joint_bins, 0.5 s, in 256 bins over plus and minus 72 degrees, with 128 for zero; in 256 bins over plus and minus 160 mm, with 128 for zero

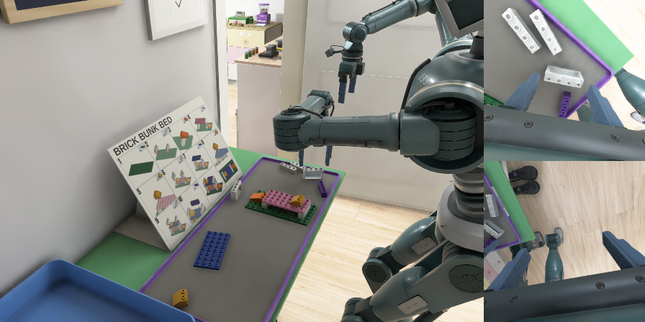R joints -29 129 30 120 118 -69 44, 380 -276 229, 0 0 -100, 0 -100 0, 110. L joints 81 10 -95 95 -99 84 26, 395 -35 72, -1 -1 -100, -87 -50 1, 73. Torso joints 390. Base. Camera 54 998 675, 45 -75 -49, -86 -51 -1

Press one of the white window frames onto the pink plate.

128 128 128 128 128 128 128 255 122 128 124 126 122 122 126 170 128 128 128 128
